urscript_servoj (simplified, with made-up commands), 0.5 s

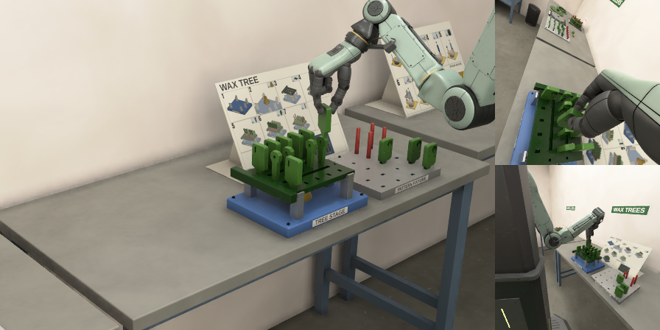R joints 72 14 107 39 -104 -57, 352 -408 254, 5 -1 -100, 100 1 5, 2, tips 20 42 148, 22 71 150, 8 54 75, -13 52 68. Torso joints 824. Base. Camera 1071 1332 863, -26 -89 -38, -96 28 2
servoj([1.2575, 0.2528, 1.8742, 0.6765, -1.8109, -0.9996])
rq_move(251)
set_thumb([0.020, 0.042, 0.148])
set_index([0.022, 0.071, 0.150])
set_middle([0.008, 0.054, 0.075])
set_ring([-0.013, 0.052, 0.068])
set_torso([0.824])
set_base([0.000, 0.000, 0.0000])

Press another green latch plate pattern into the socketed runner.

servoj([1.1109, 0.2744, 1.7051, 0.7254, -1.8153, -1.2264])
rq_move(255)
set_thumb([0.021, 0.050, 0.146])
set_index([0.023, 0.062, 0.147])
set_middle([0.008, 0.054, 0.076])
set_ring([-0.013, 0.051, 0.068])
